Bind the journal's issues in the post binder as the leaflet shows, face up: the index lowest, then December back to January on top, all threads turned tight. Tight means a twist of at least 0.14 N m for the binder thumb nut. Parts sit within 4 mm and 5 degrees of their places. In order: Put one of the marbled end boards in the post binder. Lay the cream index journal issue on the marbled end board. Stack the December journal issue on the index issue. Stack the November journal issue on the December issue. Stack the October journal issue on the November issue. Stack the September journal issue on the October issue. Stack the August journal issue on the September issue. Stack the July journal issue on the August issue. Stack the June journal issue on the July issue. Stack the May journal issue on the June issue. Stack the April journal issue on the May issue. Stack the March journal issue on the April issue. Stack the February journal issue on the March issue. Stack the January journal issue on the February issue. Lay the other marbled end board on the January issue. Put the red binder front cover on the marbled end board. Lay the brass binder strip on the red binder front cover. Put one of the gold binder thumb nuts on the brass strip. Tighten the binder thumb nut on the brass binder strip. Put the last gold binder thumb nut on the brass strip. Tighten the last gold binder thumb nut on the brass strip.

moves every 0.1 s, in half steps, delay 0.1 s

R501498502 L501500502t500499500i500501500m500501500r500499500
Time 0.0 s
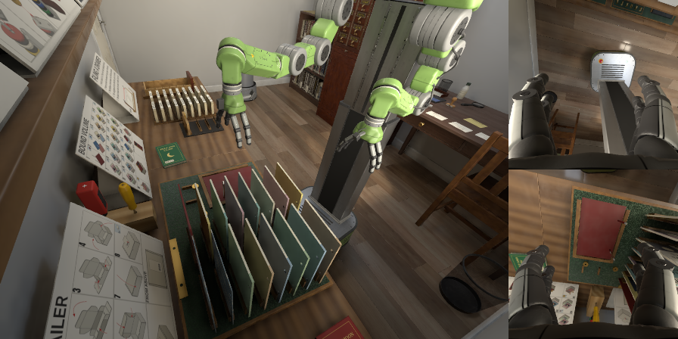C542 R489612424500600500557500418126t518426647i518574647m482574647r482426647e540564479 L608633422500600500443500582126t518574647i518426647m482426647r482574647e667593466

R485500506501498506500t500506500i500494500m500494500r500506500 L485498506503502507500t500494500i500506500m500506500r500494500
R462502512501492517500t500512500i500489500m500489500r500511500 L460496513505506517500t500488500i500512500m500512500r500488500
R426498521500486535500t500511500i500489500m500489500r500511500 L420486522511510535500t500489500i500512500m500512500r500488500
R390492529501480552500t500509499i500489499m500489499r500511499 L384474529515514550500t500491500i500511500m500511500r500489500
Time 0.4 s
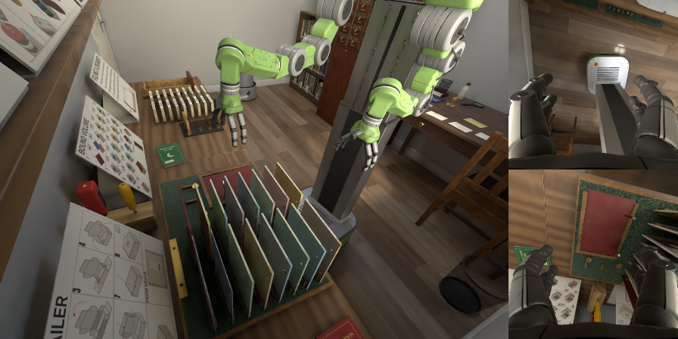C542 R483612425492600501560505420115t518435647i518566647m482566647r482435647e539565480 L602632423492600503446493584114t518565647i518435647m482435647r482565647e666593465

R363476532503474566500t500506500i500489500m500489500r500511500 L357452532517518564500t500494500i500511500m500511500r500489500
R349456529503470577500t500505500i500489500m500489500r500511500e501522513 L341428531515520574500t500495500i500511500m500511500r500489500e458538470
R355432522503468582500t500505500i500488500m500488500r500512500 L338400523510518583500t500495500i500511500m500511500r500489500
R367410515502468584500t500507500i500489500m500489500r500511500e506550528 L341378516508516588500t500493500i500511500m500511500r500489500e478520484
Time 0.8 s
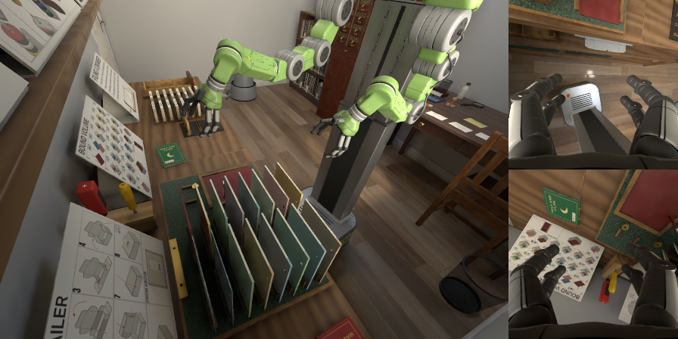C542 R452606431447585497564537433094t518443647i518553647m482553647r482447647e539571484 L570621430450585517467463587093t518557647i518448647m482448647r482552647e660599460

R390390507503468586500t500508500i500489500m500489500r500511500 L355354503503510591500t500492500i500511500m500511500r500489500
R411376502503468586500t500508500i500488500m500488500r500512500 L373336490498502590500t500492500i500511500m500511500r500489500
R437366497505466585500t500509500i500488500m500488500r500512500 L398328477496496589500t500491500i500512500m500512500r500488500
R461362491505466585500t500509500i500488500m500488500r500512500 L421328465496490585500t500491500i500512500m500512500r500488500
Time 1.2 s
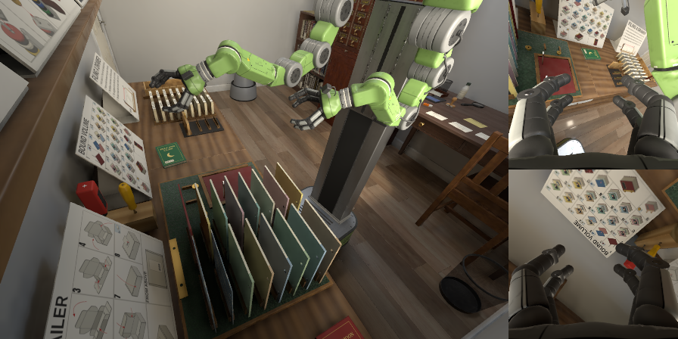C542 R429582431411542482545572448071t518452647i518539647m482539647r482461647e540579489 L539589430411540523501452587071t518548647i518460647m482460647r482540647e651603454

R493360488505466585500t500509500i500488500m500488500r500512500 L445326450495482583500t500491500i500512500m500512500r500488500
R520360485507466584500t500510500i500488500m500488500r500512500 L465324437496474580500t500490500i500512500m500512500r500487500
R532386488505472570500t500512500i500487500m500487500r500513500 L485356441496474565500t500488500i500513500m500513500r500487500
R533426494503480547500t500512500i500494500m500494500r500506500 L499408457499480542500t500488500i500512500m500512500r500488500
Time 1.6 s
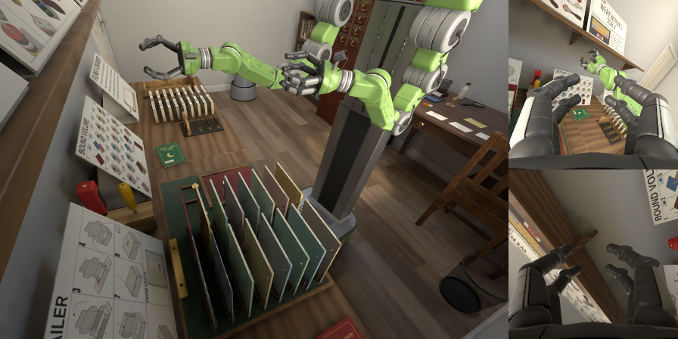C542 R428552428409490460508591459046t518464647i518525647m482525647r482475647e542586495 L528552419401486510515459590046t518536647i518474647m482474647r482525647e643605448

R529454496503486531500t500512500i500495500m500495500r500506500 L506444469501484526500t500487500i500506500m500506500r500494500
R527464497503488527500t500512500 L508458474501486522500t500487500i500505500m500505500r500495500
R527466497502490525500t500506498i500488496m500488496r500512496 L507458477500486520500t500498499i500504499m500504499r500496499
R527468497502490523500t500502500i500499500m500499500r500501500e510472513 L507458475502488519500t500493497i500514495m500514495r500486495e479514487
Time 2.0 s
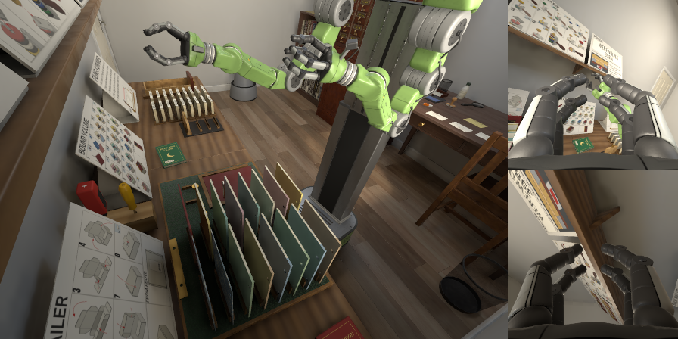C542 R434542426418471451491592461024t518479647i518519647m482519647r482482647e544587499 L529539412405468499512462592021t518520647i518483647m482483647r482516647e640606446

R524466496502490523500t500504499i500495499m500495499r500504499e514442516 L507458475502488519500t500496500i500501500m500501500r500499500e476514484
R534462498504490529500t500512496i500488495m500488495r500512495 L510452469501484522500t500493499i500507498m500507498r500493498
R569444498508482547500t500501501i500503501m500503501r500497501 L522432445505474531500t500487496i500515493m500515493r500485493
R602438492511472561500t500498502 L534418424508464538500t500499500i500496501m500496501r500505501
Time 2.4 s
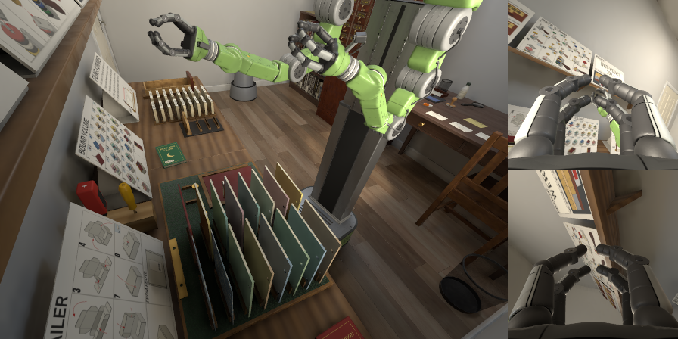C542 R440534425428458445476590463006t518487644i518509644m482509644r482491644e547579502 L530529405412454489508462592008t518515646i518490645m482490645r482509645e636608444

R590454491511476550500 L534434437507468532500t500502502
R555480496507486530500t500498500r500495501 L525466463506480519500r500509503
R534490498504490520500 L516484476507488510500
R528494499503492516500 L512488477506488508500
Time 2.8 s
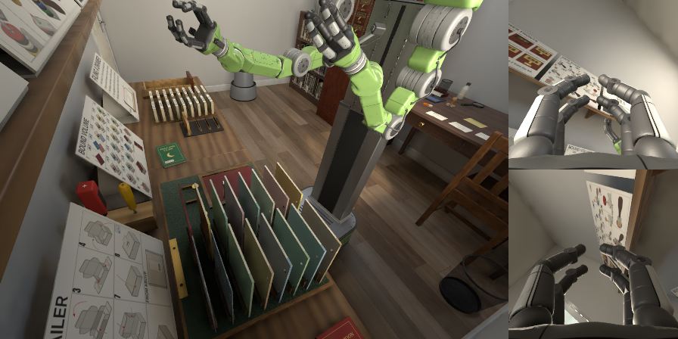C542 R457526423452444433455582464020t518482647i518518647m482518647r482483647e551574506 L536518393425440472499459591012t518515647i518487646m482486646r482514646e632606441

R529492500503494516500 L514488478503488507500
R531492502503494516500 L516488478503488507500
R534490503503492516500 L516486478506490508500
R531492502502492514500 L515488480506490508500
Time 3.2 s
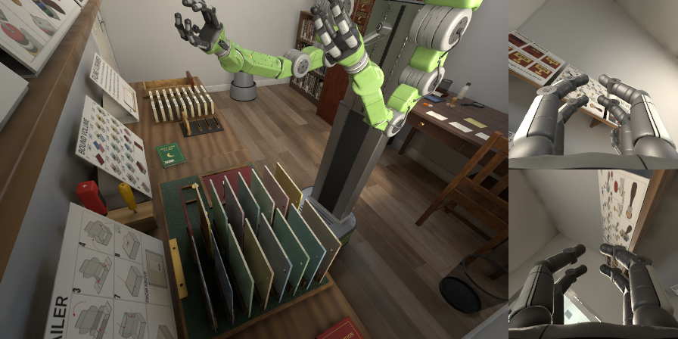C542 R463525423462440429448577463020t518482646i518518647m482518647r482482647e551575507 L538515387431437464494455589013t518515647i518486646m482486646r482515647e633603442

R531492502502494514500 L516486482504490509500
R531492502505494515500 L515484480503490507500
R546494501506490524500 L522482471507484510500
R582502503511482539500 L536482447515472515500
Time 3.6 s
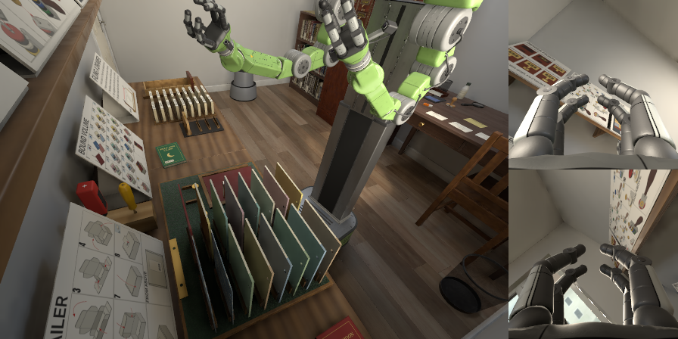C542 R471523423475438425440570462020t518482646i518518647m482518647r482482647e552576508 L542512382439434456489451587013t518515647i518486646m482486646r482515647e639588446

R616512506515476554500 L549484424524462520500e500434500
R637532514521472567500 L560496408534456518500
R646554519525470576500 L563514400544452516500e472480486
R645580526528468579500e513514519 L558540404552454510500e465494480
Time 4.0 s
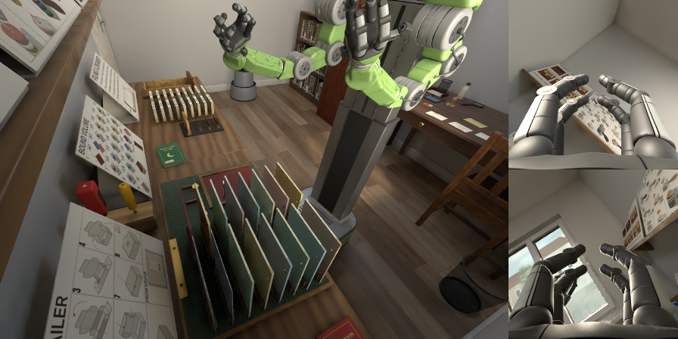C542 R495528424509445417423549459020t518482646i518518647m482518647r482482647e555579511 L552511366461439431475435572013t518515647i518485646m482485646r482515647e639578446

R635598534528468579500e514506518 L547558418557458505500e460500478
R613608542529470575500e506498508 L535572436561466499500e460500478
R587610545528474569500e510510513 L523584453564474496500
R561592539524480555500 L508594473567484493500
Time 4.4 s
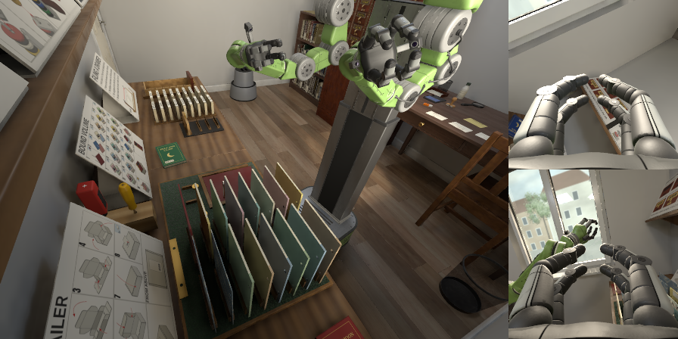C542 R521550431547478415415514449020t518482646i518518647m482518647r482482647e559581516 L561526348484472405462413531013t518515647i518485646m482485646r482515647e632578442

R539566529517486538500 L496600491569492489500
R521536517510492522500 L480606513572502486500
R508512508 L466604532574510485500
L455596552572518486500
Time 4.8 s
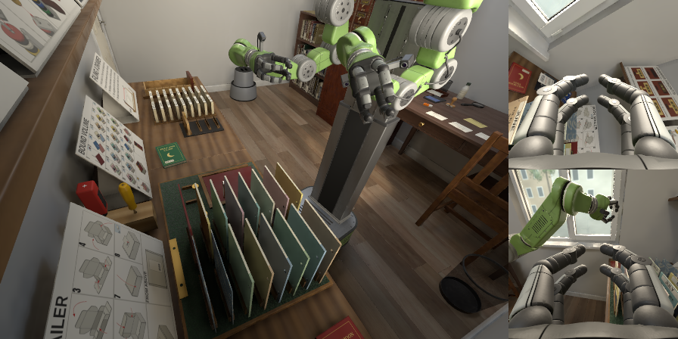C542 R528563436556499417417500444020t518482646i518518647m482518647r482482647e561583518 L559549348488522403453413486013t518515647i518485646m482485646r482515647e626575439

L449584568569524487500
L446568581561530490500
L448552584557532495500
L459532575545528498500
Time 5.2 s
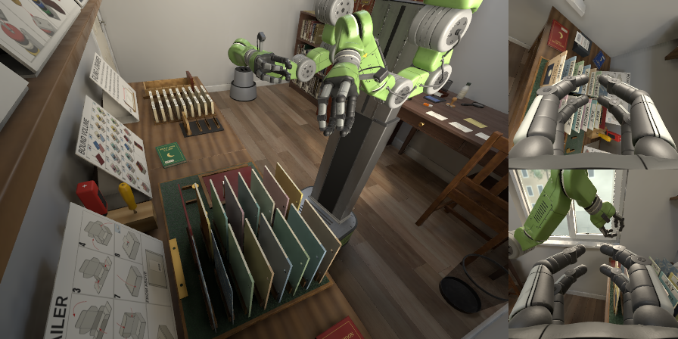C542 R528563436557500418418500443020t518482646i518518647m482518647r482482647e561583518 L547567363476564427441431459013t518515647i518485646m482485646r482515647e620572436

L470518557530522500500
L484508533517514499500
hold
Le469542483
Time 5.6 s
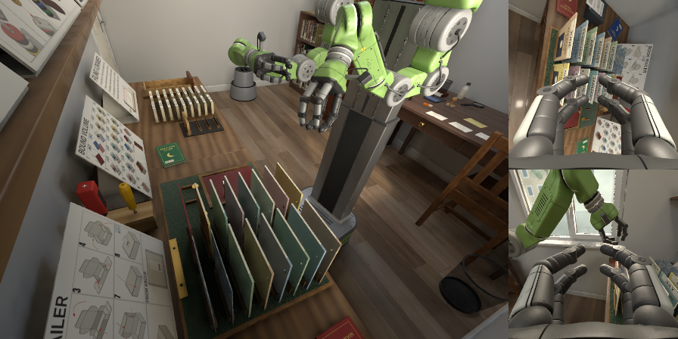C542 R528563436557500418418500443020t518482646i518518647m482518647r482482647e561583518 L541571374468577445434440455013t518515647i518485646m482485646r482515647e617570435

hold
hold
Le469544485
R504498500 Le469544485
R505498502 L505498502
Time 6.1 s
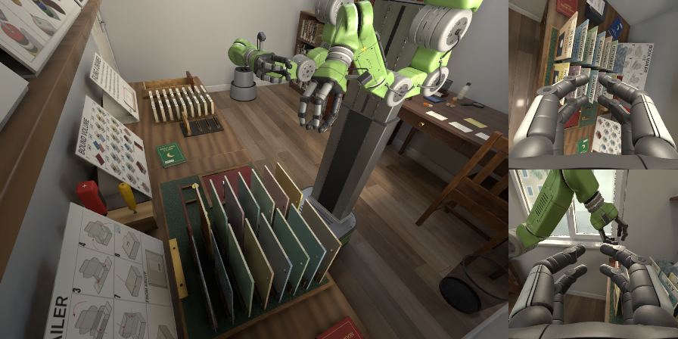C542 R528563436557500418418500443020t518482646i518518647m482518647r482482647e561583518 L541571373468577445434440455013t518515647i518485646m482485646r482515647e616570435

R505498502
hold
hold
hold
R503502501 L503502501
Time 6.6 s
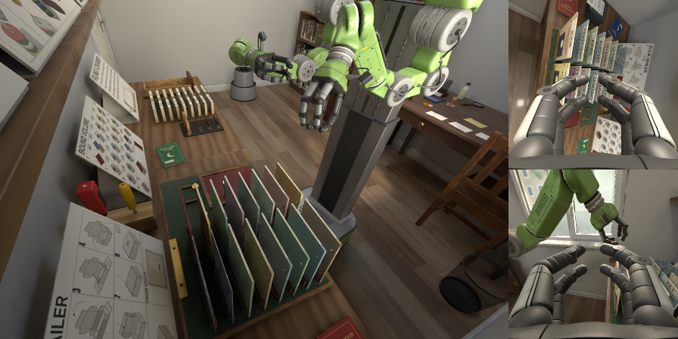C542 R529562436557500418418500443020t518482646i518518647m482518647r482482647e561583518 L542571373468577445434440455013t518515647i518485646m482485646r482515647e617570435

R503512501e497512499 L503512501e497516497
R503526501e497528499 L503526501e495532498
R501540502e497542499 L502540499e497544497
R501550502e497548499 L500552500e500550500
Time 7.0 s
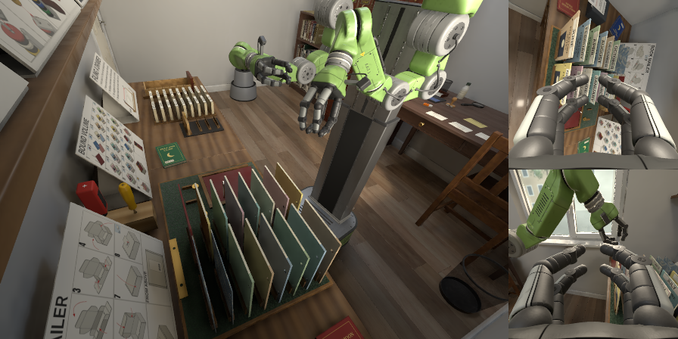C542 R529567436557500418418500443020t518482646i518518647m482518647r482482647e561586518 L542575373468577445434440455013t518515647i518485646m482485646r482515647e616573435

R503558501e500550500 L501558502e503554501
R503552501e499548498 L503552503e500552500
R503546501e497548499 L503546501e500548500
R503544501e497546499 L503542501e499546498
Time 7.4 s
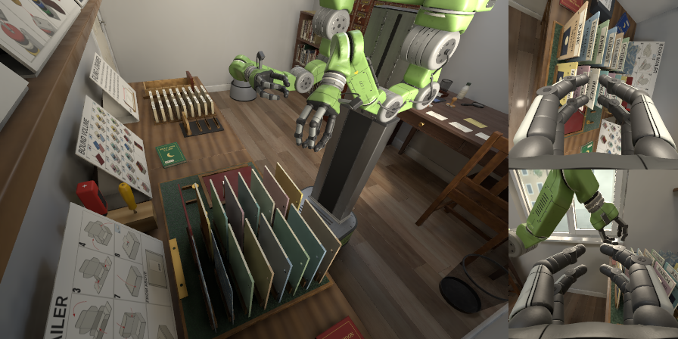C542 R529578436557500418418500443020t518482646i518518647m482518647r482482647e562596518 L542587373468577445434440455013t518515647i518485646m482485646r482515647e617584435

R503544501e497546499 L503544501e499546498
R503538501e497544497 L503538501e497542499
R503524501e495536498 L503526501e495532498
R503508501
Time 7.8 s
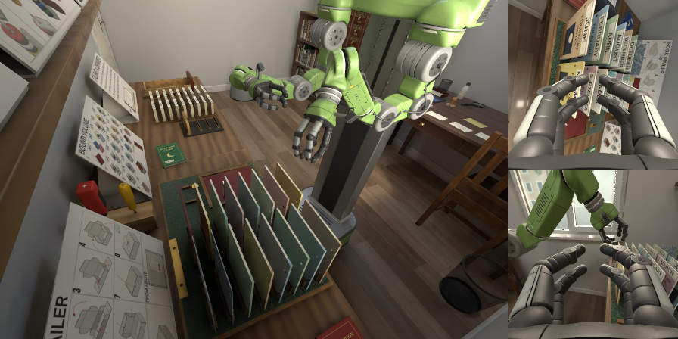C542 R529587436557500418418500443020t518482646i518518647m482518647r482482647e561606518 L542596373468577445434440455013t518515647i518485646m482485646r482515647e617594435

hold
hold
hold
hold
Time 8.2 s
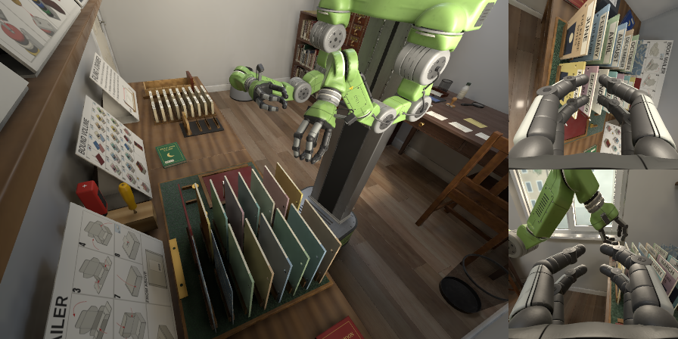C542 R529587436557500418418500443020t518482646i518518647m482518647r482482647e561608518 L542596373468577445434440455013t518515647i518485646m482485646r482515647e616595435

B501500499
B507499496
B517498491
B528496485
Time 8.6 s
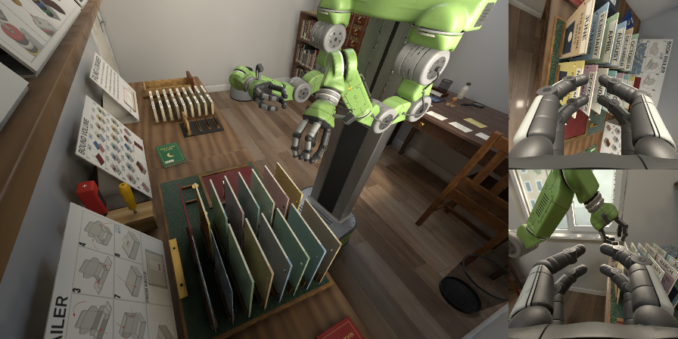C542 R528587436556500417417500444020t518482646i518518647m482518647r482482647e560608517 L540596374467577445434440455013t518515647i518485646m482485646r482515647e615595434

B538494480
B545493476
B550493473
B553492471
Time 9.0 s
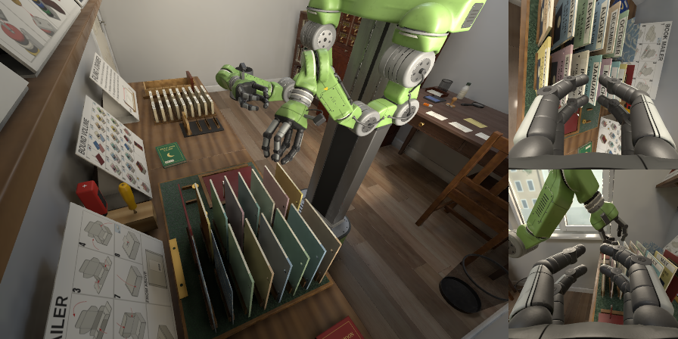C542 R508587435551500414414500449020t518482646i518518647m482518647r482482647e548608515 L517596372464577447431440459013t518515647i518485646m482485646r482515647e598595429

B553492471
B551492472
B546493475
B540494478
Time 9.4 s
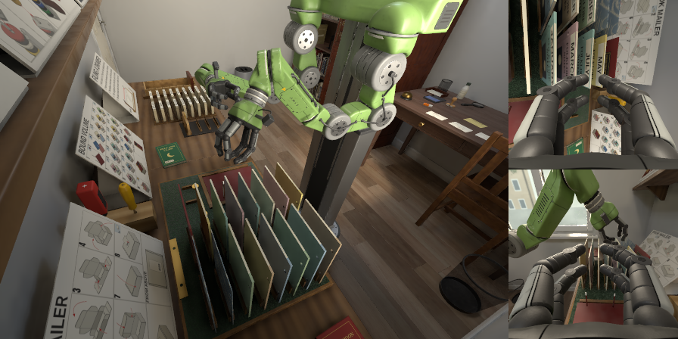C542 R483588436544500410410500456020t518482646i518518647m482518647r482482647e530608512 L486596372460577450428440465013t518515647i518485646m482485646r482515647e573595422

B531495483
L507496501 B522497488
B511498494
L509496500501500502500
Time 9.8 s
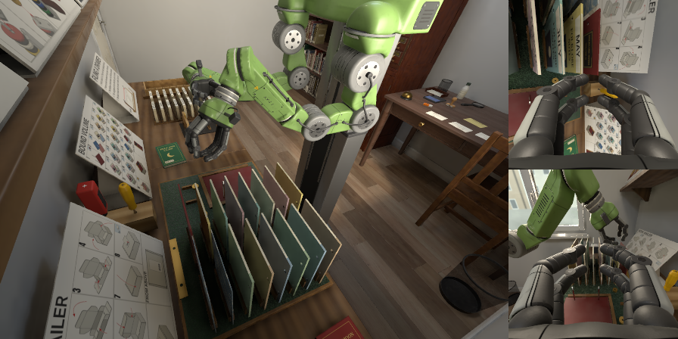C542 R469588437539500408408500461020t518482646i518518647m482518647r482482647e518608511 L469596373458577452426440469013t518515647i518485646m482485646r482515647e556595419

hold
hold
hold
hold
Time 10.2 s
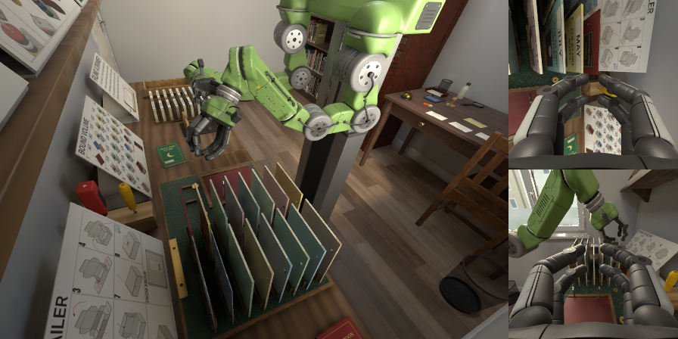C542 R470587438539500408408499461020t518482646i518518647m482518647r482482647e518608511 L471596374457577452427440468013t518515647i518485646m482485646r482515647e555595419

hold
hold
R505498502
hold
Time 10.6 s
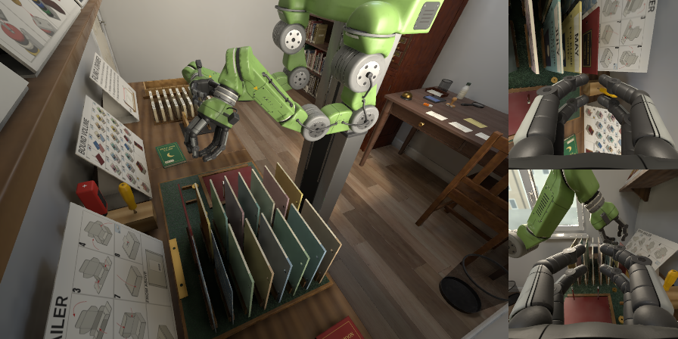C542 R469588437539500408408500461020t518482646i518518647m482518647r482482647e517608511 L469596373458577453426440468013t518515647i518485646m482485646r482515647e555595419

hold
L508502479499498492500
Re497498499 L514506452497496484500e477496482
L523510422494496476500e467496469
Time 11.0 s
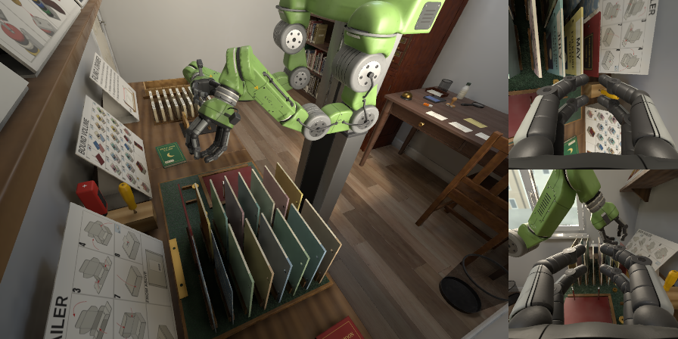C542 R470587438539500408408500461020t518482646i518518647m482518647r482482647e517608511 L471596371461578452425443468013t518515647i518485646m482485646r482515647e554595418

Re500498500 L529514402493494468500e456498460
L536514388492492462500e451490454
L538516383491492460500e456482449
Re497504499 L537516381491492460500
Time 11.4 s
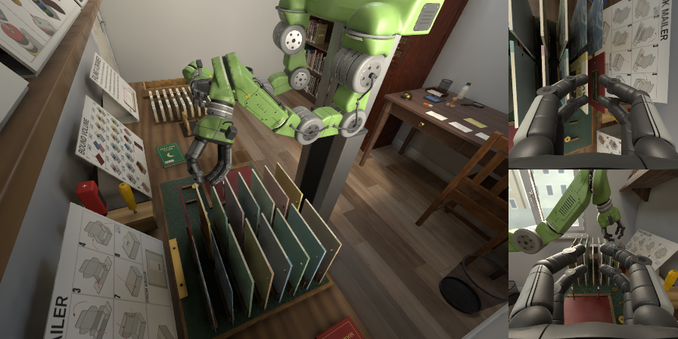C542 R469587438539500408408500461020t518482646i518518647m482518647r482482647e518608511 L477600349482583447414460467013t518515647i518485646m482485646r482515647e546594410

L537516381490492458500
L538516383489492459500
L536516384489494461500
L534520398491494465500
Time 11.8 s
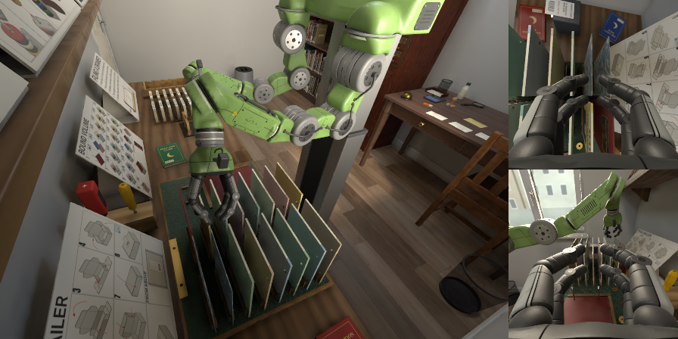C542 R469587438539500408408500461020t518482646i518518647m482518647r482482647e518608511 L485604324510580442408485463013t518515647i518485646m482485646r482515647e538588399

L526522416492496473500
L517532449493498484500
L509542476494498492500
L505544496497500497500
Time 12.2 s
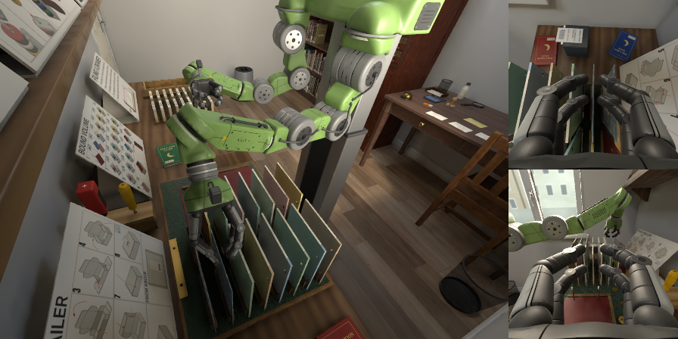C542 R469587437539500408408500461020t518482646i518518647m482518647r482482647e518608511 L490610308526575439408500461013t518515647i518485646m482485646r482515647e534585391

L503536501
L502520504
hold
hold
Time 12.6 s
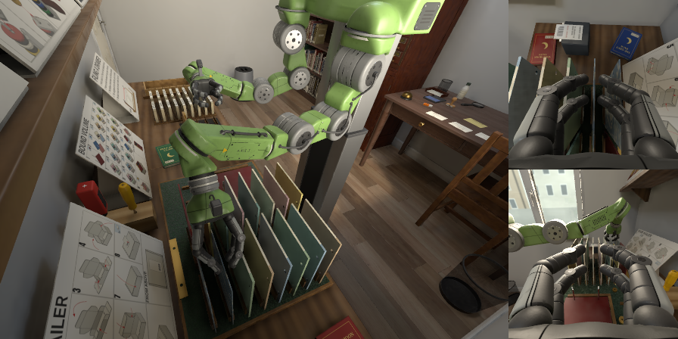C542 R469587437539500408408500461020t518482646i518518647m482518647r482482647e518608511 L491616308526574438408500461013t518515647i518485646m482485646r482515647e534589391

L501498502
hold
hold
hold
L500498504
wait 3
